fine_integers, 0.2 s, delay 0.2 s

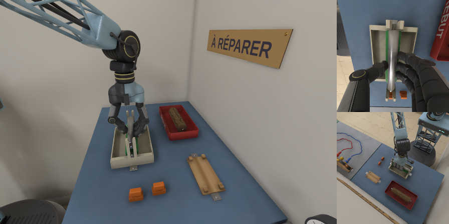R 701 0 89, 1 0 -100, 100 2 1, 17, tips 0 -23 175, 30 18 178, 0 18 178, -30 18 178. Camera 735 -490 405, 18 87 -46, 98 -20 2
70142,18,8914,21945,22406,97,1720,0,-2269,17545,3034,1768,17824,0,1781,17791,-3034,1801,17766

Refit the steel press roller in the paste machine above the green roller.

70145,11,8910,21948,22402,92,5085,0,-5176,18445,3034,7388,18331,0,4894,18395,-3034,7623,18273
